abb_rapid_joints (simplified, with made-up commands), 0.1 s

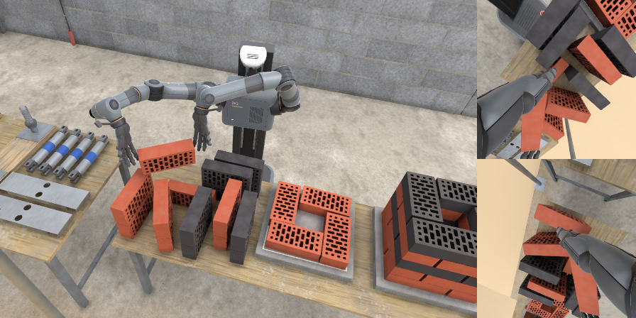R joints 83 85 -68 51 -51 94 -76, 632 -396 449, 40 86 -31, -7 -31 -95, 28, tips 58 103 74, 33 142 97, 6 153 101, -22 145 96. L joints 146 26 -110 76 -50 62 55, 517 -181 443, 89 -22 -40, 39 -7 92, 28, tips 58 -103 74, 33 -143 97, 6 -153 102, -22 -146 95. Torso joints 476. Base. Camera 1533 145 1455, -69 -9 -72, -17 98 5
T_ROB_R: MoveAbsJ [83.2,84.7,-68.4,51.3,-51.1,93.6,-76.1], v10, fine, tool0;
T_ROB_R: g_MoveTo 28.1;
T_ROB_R: Set_thumb [58.1,103.0,73.6];
T_ROB_R: Set_index [33.3,142.4,96.6];
T_ROB_R: Set_middle [5.6,152.7,101.4];
T_ROB_R: Set_ring [-22.0,145.1,96.1];
T_ROB_L: MoveAbsJ [146.0,25.5,-109.9,75.9,-49.9,62.1,55.4], v10, fine, tool0;
T_ROB_L: g_MoveTo 28.1;
T_ROB_L: Set_thumb [57.9,-103.1,74.2];
T_ROB_L: Set_index [33.3,-142.6,96.8];
T_ROB_L: Set_middle [5.6,-152.9,101.5];
T_ROB_L: Set_ring [-22.1,-145.9,94.9];
Set_torso [475.8];
Set_base [0.0,0.0,0.0];

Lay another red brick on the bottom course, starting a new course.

T_ROB_R: MoveAbsJ [82.7,85.2,-67.9,53.4,-47.8,94.1,-69.2], v150, fine, tool0;
T_ROB_R: g_MoveTo 28.2;
T_ROB_R: Set_thumb [58.2,102.9,73.6];
T_ROB_R: Set_index [33.2,142.6,96.5];
T_ROB_R: Set_middle [5.6,152.6,101.5];
T_ROB_R: Set_ring [-19.0,115.6,119.0];
T_ROB_L: MoveAbsJ [147.1,25.4,-110.6,75.9,-50.3,58.3,62.2], v150, fine, tool0;
T_ROB_L: Set_thumb [58.3,-102.9,73.6];
T_ROB_L: Set_index [33.6,-142.5,96.9];
T_ROB_L: Set_middle [5.6,-153.0,101.4];
T_ROB_L: Set_ring [-18.9,-115.6,118.7];
Set_base [7.9,0.0,0.4];
